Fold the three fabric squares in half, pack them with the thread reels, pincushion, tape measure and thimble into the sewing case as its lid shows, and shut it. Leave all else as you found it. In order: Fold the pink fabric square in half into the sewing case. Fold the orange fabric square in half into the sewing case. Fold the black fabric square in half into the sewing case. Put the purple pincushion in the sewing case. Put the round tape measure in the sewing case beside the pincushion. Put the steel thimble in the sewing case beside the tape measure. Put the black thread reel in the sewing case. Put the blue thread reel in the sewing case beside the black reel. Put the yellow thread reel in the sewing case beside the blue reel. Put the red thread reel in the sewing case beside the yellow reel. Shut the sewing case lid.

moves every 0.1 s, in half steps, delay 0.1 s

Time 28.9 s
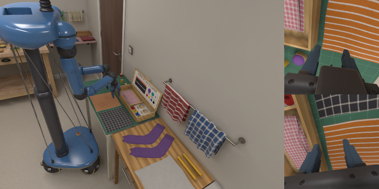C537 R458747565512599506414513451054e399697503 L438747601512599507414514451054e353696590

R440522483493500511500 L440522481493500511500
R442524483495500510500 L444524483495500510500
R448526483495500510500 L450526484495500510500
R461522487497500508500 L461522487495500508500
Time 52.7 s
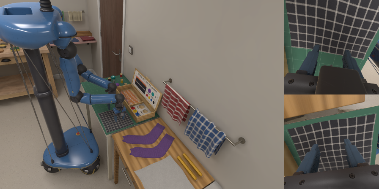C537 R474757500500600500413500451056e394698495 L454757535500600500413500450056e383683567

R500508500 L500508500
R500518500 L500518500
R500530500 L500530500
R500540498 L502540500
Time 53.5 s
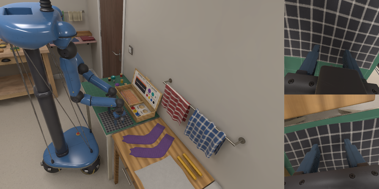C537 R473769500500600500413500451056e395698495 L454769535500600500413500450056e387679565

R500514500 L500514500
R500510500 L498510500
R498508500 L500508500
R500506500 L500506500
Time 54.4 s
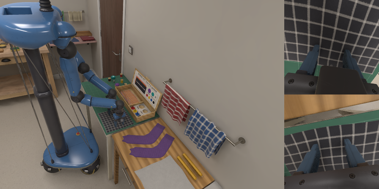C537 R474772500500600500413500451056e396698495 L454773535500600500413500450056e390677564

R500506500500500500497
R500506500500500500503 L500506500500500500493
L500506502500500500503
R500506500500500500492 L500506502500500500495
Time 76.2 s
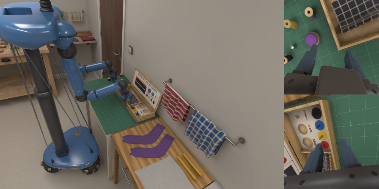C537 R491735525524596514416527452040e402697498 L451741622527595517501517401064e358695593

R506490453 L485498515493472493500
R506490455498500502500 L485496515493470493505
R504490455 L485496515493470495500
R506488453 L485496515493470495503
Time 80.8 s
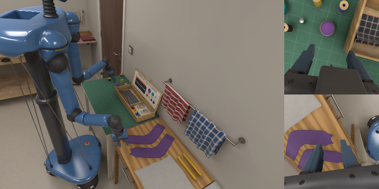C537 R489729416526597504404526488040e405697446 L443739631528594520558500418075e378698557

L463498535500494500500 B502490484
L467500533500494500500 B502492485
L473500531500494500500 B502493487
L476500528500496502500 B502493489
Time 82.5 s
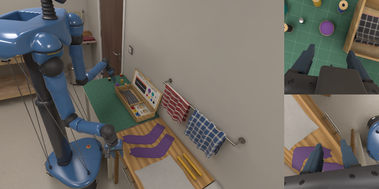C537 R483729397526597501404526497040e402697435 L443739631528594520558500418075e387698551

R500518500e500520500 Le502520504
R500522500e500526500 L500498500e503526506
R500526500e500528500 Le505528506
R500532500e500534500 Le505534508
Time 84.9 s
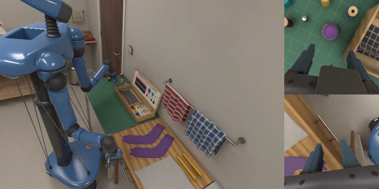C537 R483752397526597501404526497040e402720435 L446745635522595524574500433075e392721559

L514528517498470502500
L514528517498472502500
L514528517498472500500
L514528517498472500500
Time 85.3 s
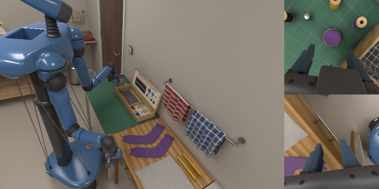C537 R483752397526597501404526497040e402720435 L449752639515595526587500451075e395720561

L511524515498474500500
L509518511500480500500
L507514507500486502500
L504508504500492500500
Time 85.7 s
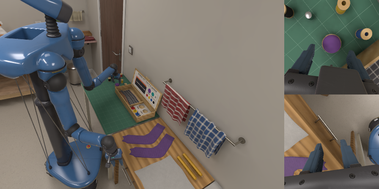C537 R483752397526597501404526497040e402720435 L451757641510596528594500466075e398719564

hold
hold
hold
L500506502
L500514504
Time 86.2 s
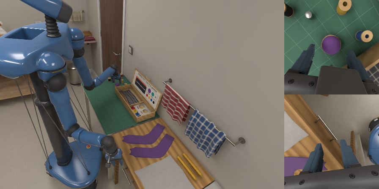C537 R483752397526597501404526497040e402720435 L452758642509596528595500470075e398719564

L501524506
L503530506
L503532508
L503532508
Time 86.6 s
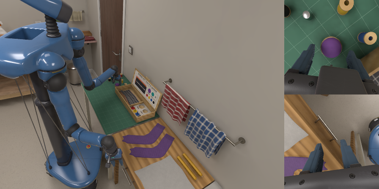C537 R483753397526597501404526497040e402720435 L452763643509596528595500470075e398719565

L501526506
L500518504
L500508502
hold
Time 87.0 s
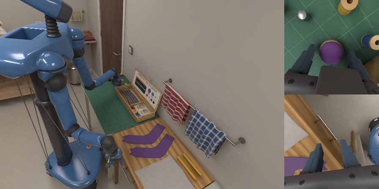C537 R483752397526597501404526497040e402720435 L453769644509596528595500470075e399719565

hold
L500500500500500500494
hold
hold
L500500500500500500494
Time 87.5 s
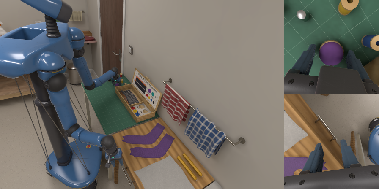C537 R483753397526597501404526497040e402720435 L453769644509596528595500470069e399719565

hold
L500498500500500500494
hold
L500500500500500500494
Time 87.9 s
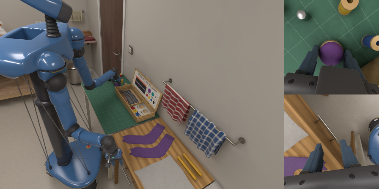C537 R483753397526597501404526497040e402720435 L453769644509596528595500470057e399719565

hold
L500500500500500500494
hold
L498500500500500500494
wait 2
L500500500
hold
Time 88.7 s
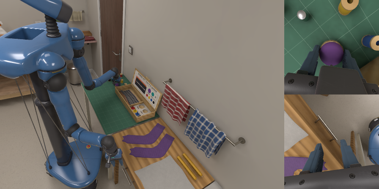C537 R483753397526597501404526497040e402720435 L453769644509596528595500470054e398719565

hold
L500482498
L500462498
L502446498
L505438493
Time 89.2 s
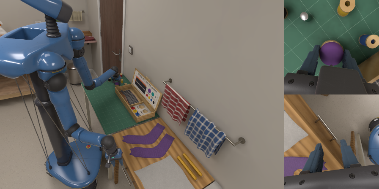C537 R483753397526597501404526497040e402720435 L453763644509596528595500470054e399719565

L514438481
L527444467
L544454450
L555464437
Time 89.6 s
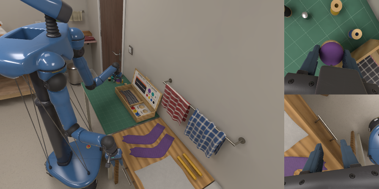C537 R483752397526597501404526497040e402720435 L457750639509595528595500470054e401719566

L555480437
L551494439
R500500500 L551500439
L553500439
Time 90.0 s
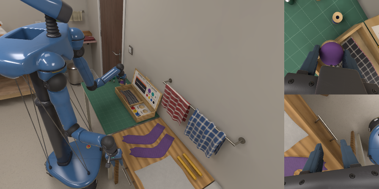C537 R483753397526597501404526497040e402720435 L469747625509595528595500470054e404719563

L553500437
L553500437
L555500437
L554498435
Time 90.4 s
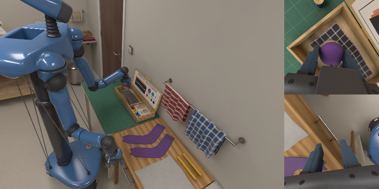C537 R483753397526597501404526497040e402720435 L481747611509595528595500470054e408718561

L554498435
L554500435
L552500435
L552500435
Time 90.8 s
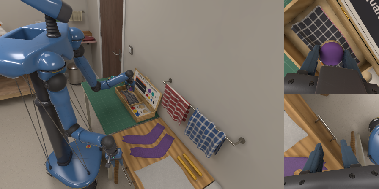C537 R483753397526597501404526497040e402720435 L493747596509595528595500470054e415716558

L552498435
L550498433
L546498434
L546500434
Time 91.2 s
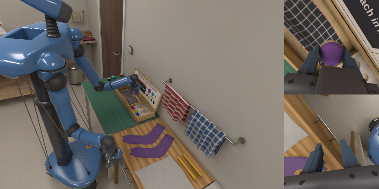C537 R483753397526597501404526497040e402720435 L505747581509595528595500470054e423713555

L544504434
L541508436
L537518441
L533526447
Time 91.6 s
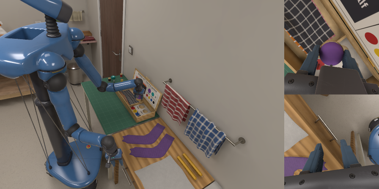C537 R483753397526597501404526497040e402720435 L515749567509595528595500470054e431710550

L526526458
L519520468
L509510483
L502502496
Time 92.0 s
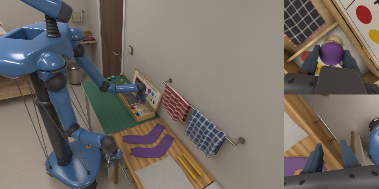C537 R483753397526597501404526497040e402720435 L520754558509596528595500470054e435707547

hold
hold
hold
L502502504
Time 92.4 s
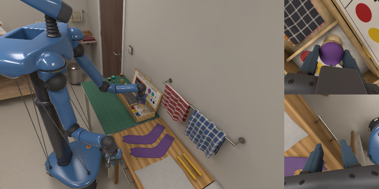C537 R483753397526597501404526497040e402720435 L520754558509596528595500470054e435707546

L505506506
L507512507
L509518509
L507520507
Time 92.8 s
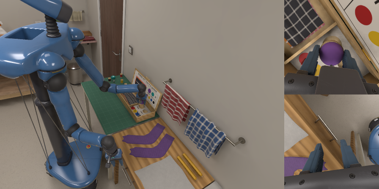C537 R483753397526597501404526497040e402720435 L521756560509596528595500470054e436706547

L505520506
L502520502
L502520500
L500518500
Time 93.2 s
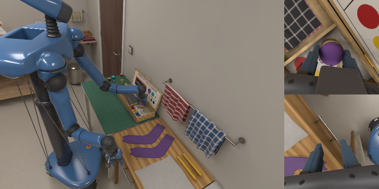C537 R483753397526597501404526497040e402720435 L522761561509596528595500470054e437706547

L500510500
L498506500
hold
hold
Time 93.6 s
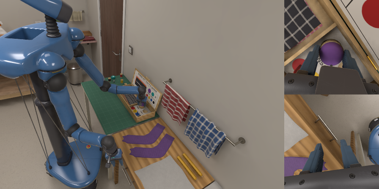C537 R483753397526597501404526497040e402720435 L522764561509596528595500470054e437706547

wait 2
L500500500
L500502500
L500506500
L500508500
L502508500
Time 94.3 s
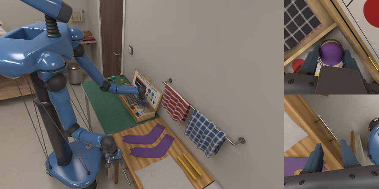C537 R483753397526597501404526497040e402720435 L522764561509596528595500470054e437706547

L502508500
L500506500
L498504500
hold
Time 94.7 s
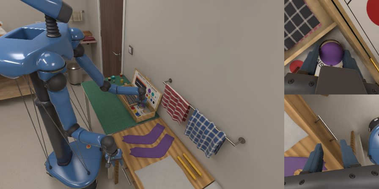C537 R483753397526597501404526497040e402720435 L523766561509596528595500470054e438706547

L500500500
hold
hold
L500500500500500500510
L500500500500500500506
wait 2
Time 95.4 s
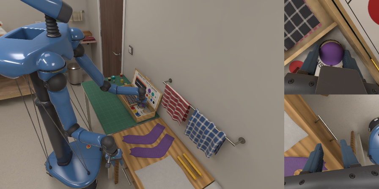C537 R483753397526597501404526497040e402720435 L523767561509596528595500470054e438706547

hold
hold
hold
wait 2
L498480498
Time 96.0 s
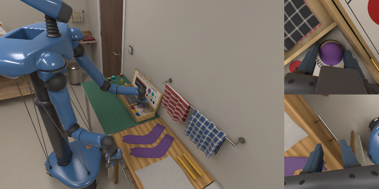C537 R483753397526597501404526497040e402720435 L523767561509596528595500470060e438705547

L498458496
L496444498
L488438505
L468440529
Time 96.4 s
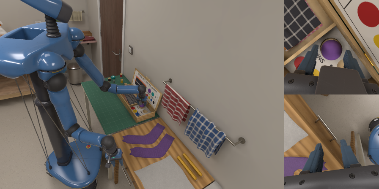C537 R483753397526597501404526497040e402720435 L522759560509596528595500470060e437706547

L448448553500500500503
L444468565
L446488567500500502500
L446498569498502502500
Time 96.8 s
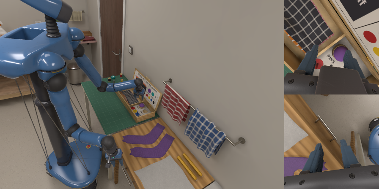C537 R483753397526597501404526497040e402720435 L513748570510596528595499469060e429710551

L448500569
L448500569
L448500571500502502500
L448500573
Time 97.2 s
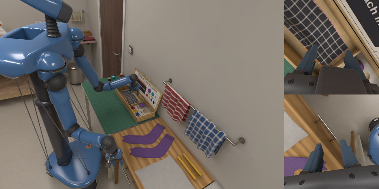C537 R483753397526597501404526497040e402720435 L501748585510596527595499468063e420715556

L446498573500502500500
L446498575
L448500575
L446500575500502502500
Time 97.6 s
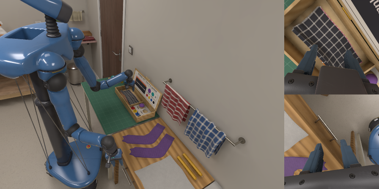C537 R483753397526597501404526497040e402720435 L489747601510596526594499467063e413717559

L447498577
L449500577500502500500
L449500577
L447500577
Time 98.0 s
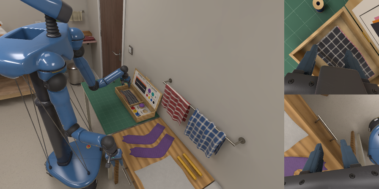C537 R483753397526597501404526497040e402720435 L477748618510596525594499465063e408718563

L449498577500502502500
L449498577
L451500577500502500500
L451500577
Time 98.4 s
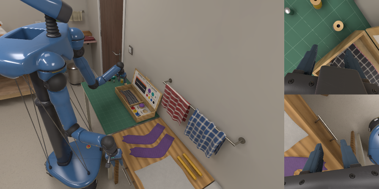C537 R483753397526597501404526497040e402720435 L467747633510596525593500464063e406717569

L451500577
L452502574500500502500
L452504574
L452510574500500500500
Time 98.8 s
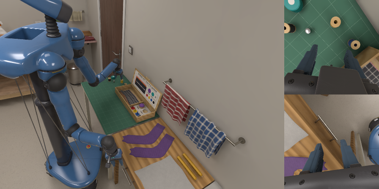C537 R483753397526597501404526497040e402720435 L455748653510597524593500463063e405715576

L454516572
L454520572
L454524572
L456526570
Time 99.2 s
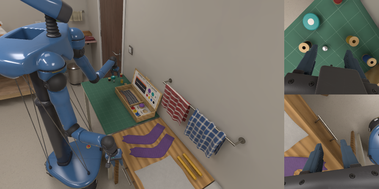C537 R483753397526597501404526497040e402720435 L444751669510597524593500463063e404712585

L459524564
L468518549
L479512534
L489506517
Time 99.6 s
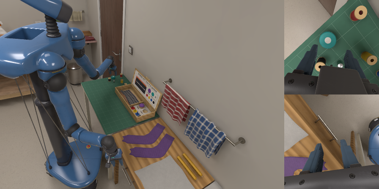C537 R483753397526597501404526497040e402720435 L436757683510597524593500463063e403708594

hold
hold
hold
L500506502
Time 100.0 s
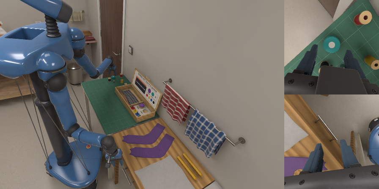C537 R483753397526597501404526497040e402720435 L434758685510597524593500463063e402707596

L500514504
L502524504
L503532506
L503534506
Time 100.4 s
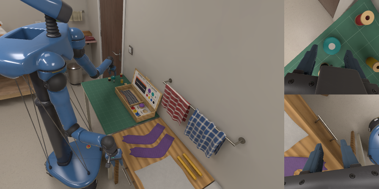C537 R483753397526597501404526497040e402720435 L435761686510597524593500463063e403707596

L503532506
L503524506
L502516504
hold
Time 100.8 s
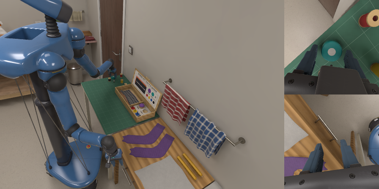C537 R483753397526597501404526497040e402720435 L435768687510597524593500463063e403705598

L500502500
hold
hold
L500500500500500500494
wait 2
